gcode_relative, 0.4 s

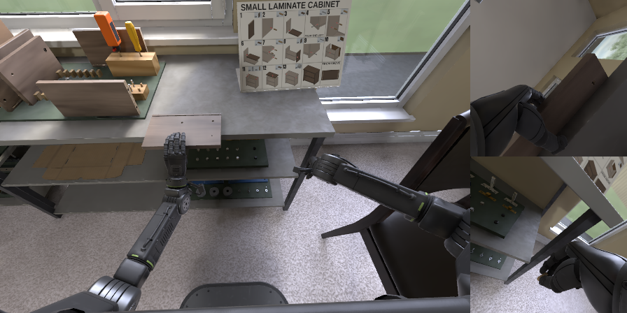R 514 -288 602, 0 1 -100, 94 -34 0, 2, tips 13 31 105, 20 46 106, 5 46 105, -8 34 54, -18 33 48. L 569 151 748, 99 1 15, 15 13 -98, 47, tips 15 -5 104, 18 -64 105, 3 -64 105, -10 -64 102, -23 -66 91. Base. Head -2 52. Camera 128 -4 1222, 61 -2 -79, -4 -100 0

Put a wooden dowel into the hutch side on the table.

T1 G91 G1 X-0.6 Y0.2 Z0.6 A0.0 B0.0 C0.0 S0.2
T2 G91 G1 X-41.1 Y0.4 Z1.3 A0.0 B0.0 C0.0 S37.6
T2 M100 (thumb) -3.4 -20.6 2.8
